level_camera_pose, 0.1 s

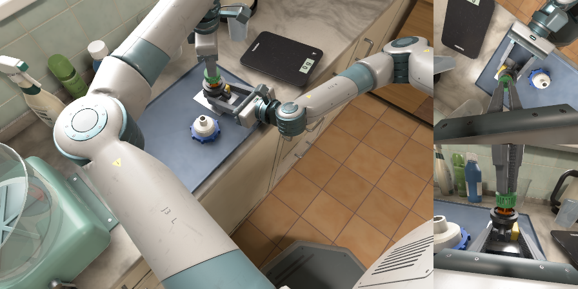R -47 676 564, -72 30 62, 65 0 76, 66. L -60 567 557, -1 99 15, 2 15 -99, 12. Base. Camera 1650, -7 87 49, 100 8 0
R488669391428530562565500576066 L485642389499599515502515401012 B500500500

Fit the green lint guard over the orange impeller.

R488669391428531562565500576056 L485643389499599515502515401010
